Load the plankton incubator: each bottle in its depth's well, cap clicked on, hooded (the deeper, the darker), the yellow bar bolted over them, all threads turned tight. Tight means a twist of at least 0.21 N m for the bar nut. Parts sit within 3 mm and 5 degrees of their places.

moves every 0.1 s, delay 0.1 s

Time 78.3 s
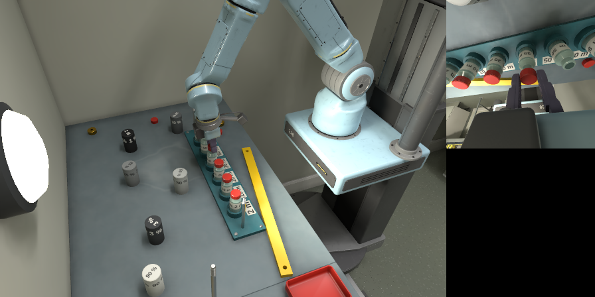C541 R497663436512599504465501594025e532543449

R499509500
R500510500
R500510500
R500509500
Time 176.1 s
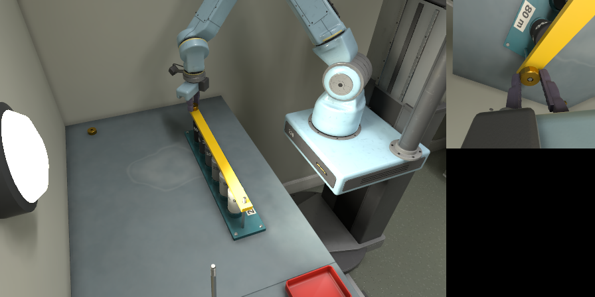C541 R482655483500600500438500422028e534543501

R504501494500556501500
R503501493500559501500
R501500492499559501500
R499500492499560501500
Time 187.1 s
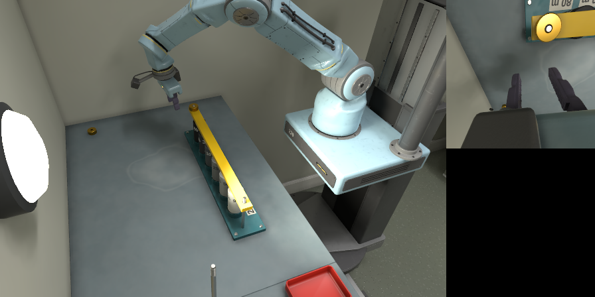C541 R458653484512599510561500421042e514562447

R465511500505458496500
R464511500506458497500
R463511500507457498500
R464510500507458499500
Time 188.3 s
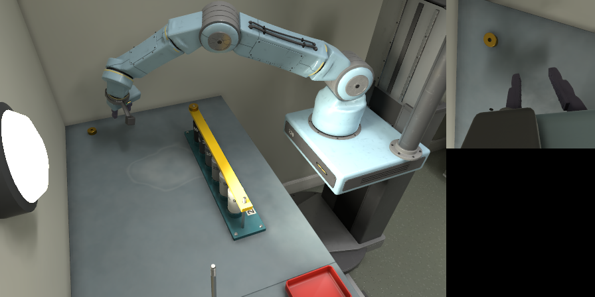C541 R410667483464590524554499584042e499582464

R465511495502460506500
R468511496500463506500
R471511495500466506500
R478513497500474505500
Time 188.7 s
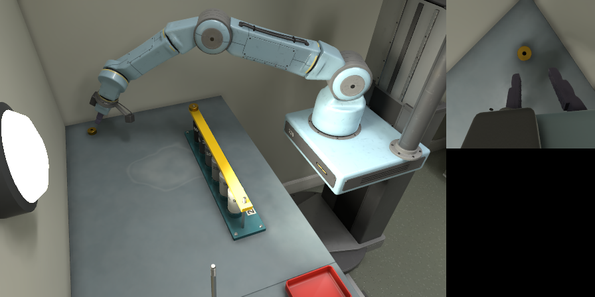C541 R396672481450587500499499600042e495596482

R485515498499482503500
R493510499499491502500
R498504500499497501500
R500499499
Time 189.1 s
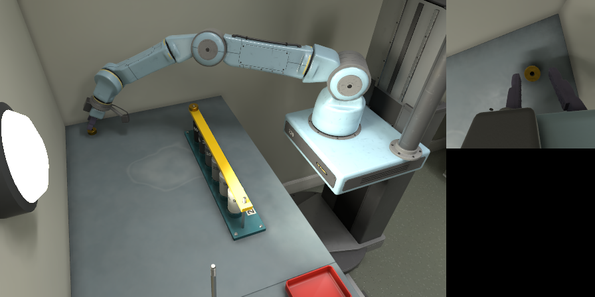C541 R390677480448584488476499597042e494605487

hold
R500502499
R500505500
R501511501
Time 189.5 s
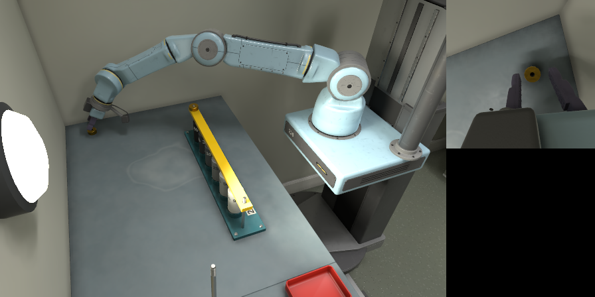C541 R390677480448584488476500597042e494606487

R501514501
R500513500
R499510501
R499507502
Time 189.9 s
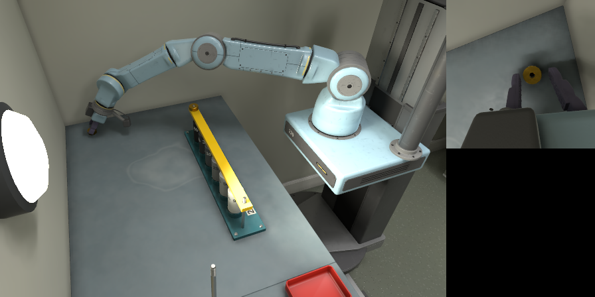C541 R390682480448584487476500597042e493610487

hold
R500501500
hold
hold
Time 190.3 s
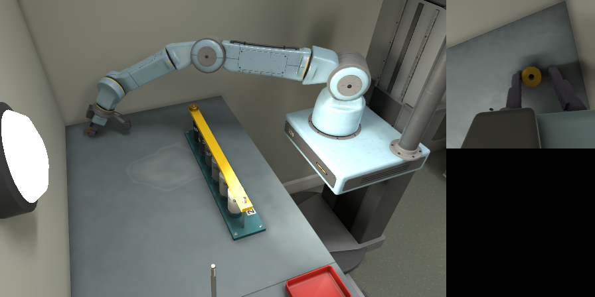C541 R390684481448584488476500597042e493611487

R500500500500500500482
hold
hold
hold
R500500500500500500493
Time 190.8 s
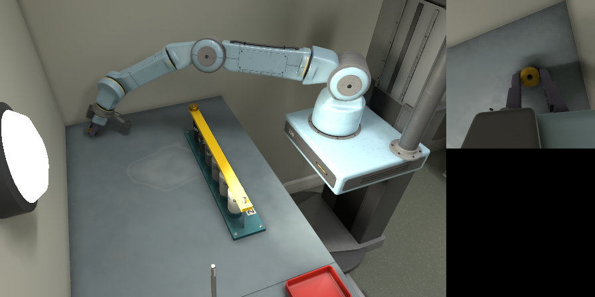C541 R390684481448584488476500597029e493611487

hold
R501498499
R506491495
R513484490
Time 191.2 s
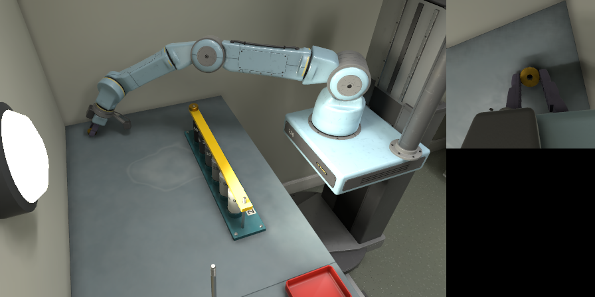C541 R391683480448584487476500597028e494608487

R522486483
R529493476
R534497472
R539498470
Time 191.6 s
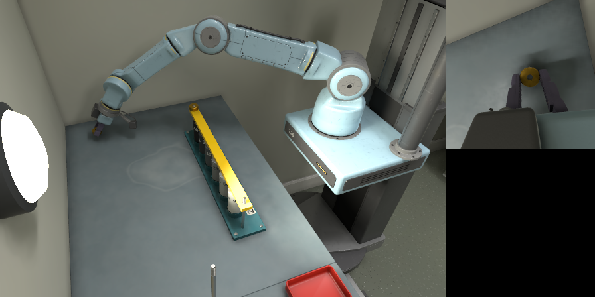C541 R401679472447584488476500597028e497589484

R541499469
R541500468
R540500468
R541501467
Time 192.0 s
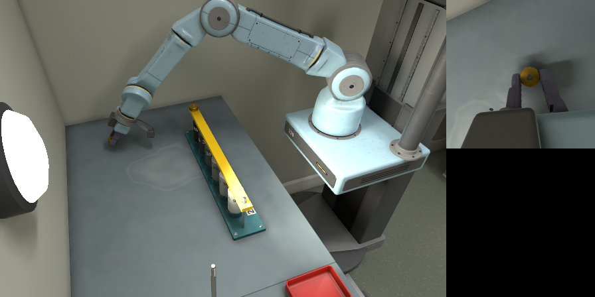C541 R418678459447584488477500597028e502575473

R538503469
R536506471
R526510479
R512514490
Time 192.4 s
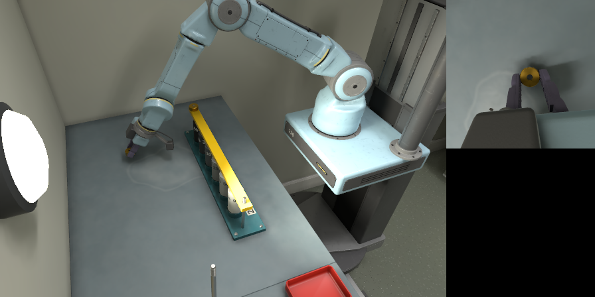C541 R434680446448584488476500597028e506569461

R502512498
R499506500
hold
hold
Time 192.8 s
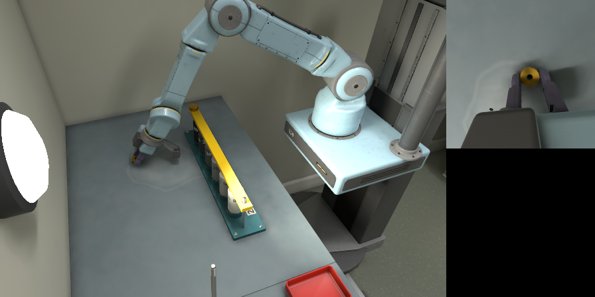C541 R436683445448584488476500597028e505571460

hold
R500500500500500500514
hold
hold
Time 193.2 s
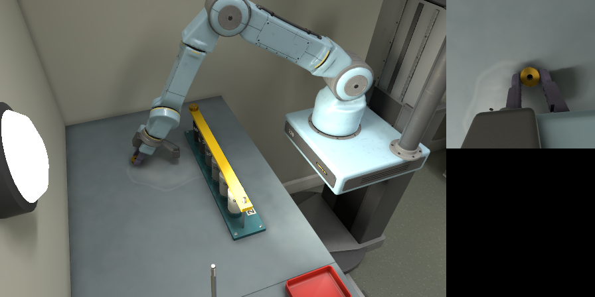C541 R436683444448584488476500597038e505571460

hold
R500499500
R501497499
R501492498500495498500
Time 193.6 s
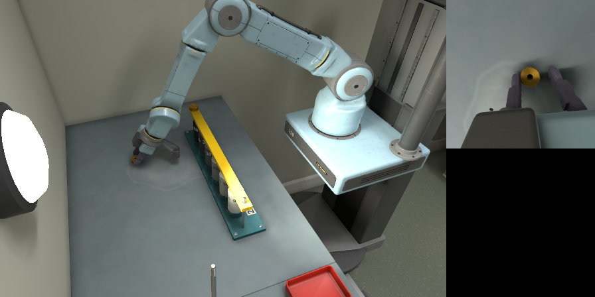C541 R436683444448584488476500597042e506570460

R502484499501487496500
R502483502503477494500
R503489502505467492500
R503494504507461490500
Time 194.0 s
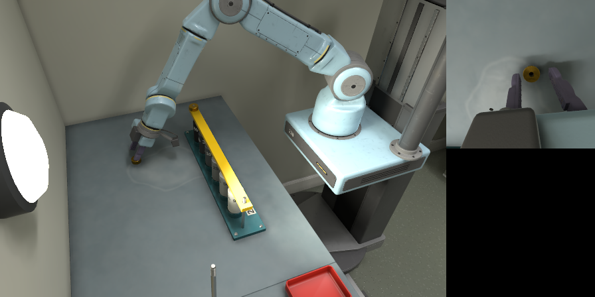C541 R437677444461589477447499585042e506569477

R503496505508459491500
R504497505509457492500
R504498506511456493500
R503497507512456495500
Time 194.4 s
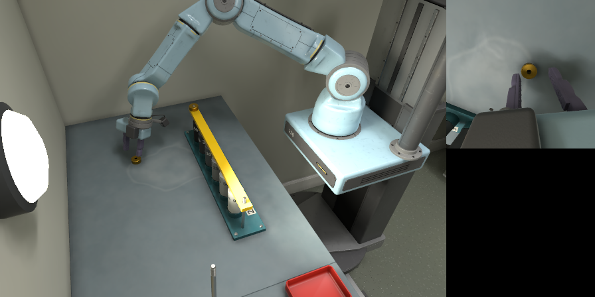C541 R438676446489596474407499536042e503578491

R503498506513456497500
R503499507513456500500
R502499507513456502500
R500501507511459503500
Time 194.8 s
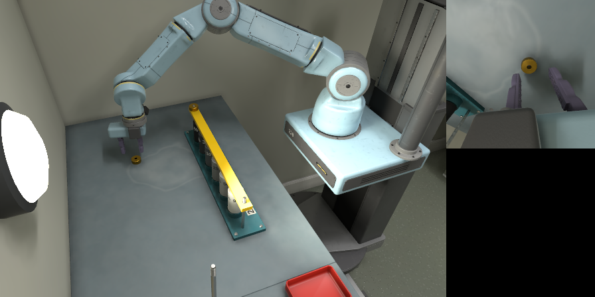C541 R439675449502600491404499472042e501581487

R499506505509468503500
R500510503506480503500
R500507502503490501500
hold
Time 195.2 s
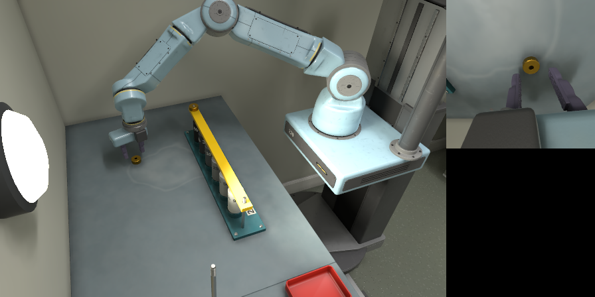C541 R439678451500600501419501441042e500582484

hold
hold
R500505498
R500509498
R500512498
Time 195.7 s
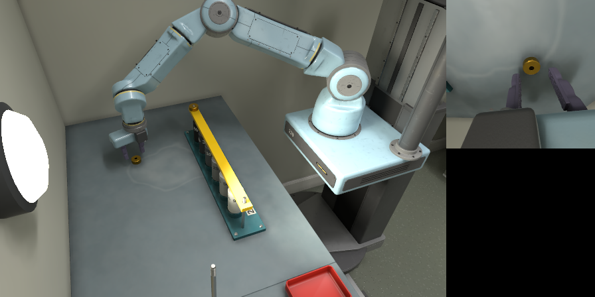C541 R439679451500600501419501441042e499584484

R500513499
R499510499
R498507499
hold
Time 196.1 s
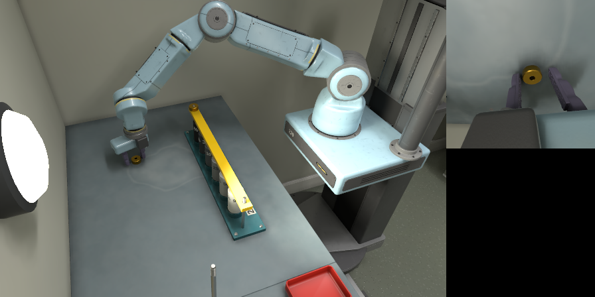C541 R439684450500600501419501441042e498587483

hold
hold
hold
R500500500499500501482
hold
